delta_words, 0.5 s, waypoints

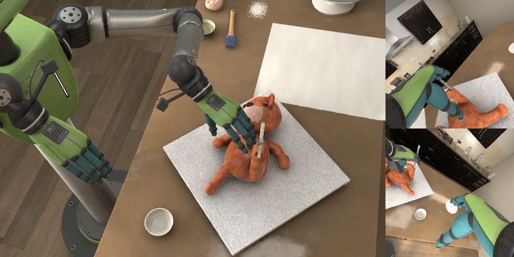R -294 762 413, 0 100 0, 88 0 -48, 96, tips 15 -12 123, 21 106 124, 4 106 125, -13 107 122, -28 104 102. L 25 924 542, 25 94 -23, -69 34 64, 96, tips 15 12 123, 21 -105 125, 4 -106 125, -12 -107 121, -28 -104 102. Camera 1183, -7 84 53, 100 8 0

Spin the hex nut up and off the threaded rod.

R away 1 tipaway 0 L right 28 up 1 away 27 tipaway 0t500500500i500499499m500499500r500500500l500500500
